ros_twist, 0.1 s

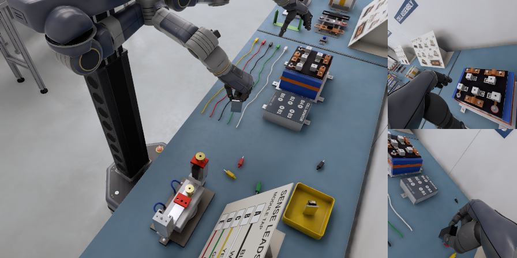R 452 57 224, -1 3 -100, 88 48 0, 8, tips 15 30 124, 15 61 125, 7 45 63, -10 43 56, -22 42 51. L 441 510 231, 8 1 -100, -59 -81 -6, 96, tips 15 12 123, 21 -106 124, 4 -106 125, -13 -107 122, -28 -104 102. Base. Camera 754 -587 902, -38 52 -76, 81 59 -1

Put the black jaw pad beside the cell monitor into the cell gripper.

right_twist: {linear: {x: 0.016, y: -0.232, z: 0.030}, angular: {x: 0.04, y: 0.02, z: -0.20}}
right_gripper: {position: 0.000}
right_thumb: {thumb_x: 0.000, thumb_y: 0.000, thumb_z: 0.000}
right_index: {index_x: 0.000, index_y: 0.000, index_z: 0.000}
right_middle: {middle_x: 0.000, middle_y: 0.000, middle_z: 0.000}
right_ring: {ring_x: 0.000, ring_y: 0.000, ring_z: 0.000}
right_little: {little_x: 0.000, little_y: 0.000, little_z: 0.000}
left_twist: {linear: {x: 0.000, y: 0.000, z: 0.000}, angular: {x: 0.00, y: 0.00, z: 0.00}}
left_gripper: {position: 0.096}
left_thumb: {thumb_x: 0.000, thumb_y: 0.000, thumb_z: 0.000}
left_index: {index_x: 0.000, index_y: 0.000, index_z: 0.000}
left_middle: {middle_x: 0.000, middle_y: 0.000, middle_z: 0.000}
left_ring: {ring_x: 0.000, ring_y: 0.000, ring_z: 0.000}
left_little: {little_x: 0.000, little_y: 0.000, little_z: 0.000}
cmd_vel: {linear: {x: 0.000, y: 0.000}, angular: {z: 0.00}}
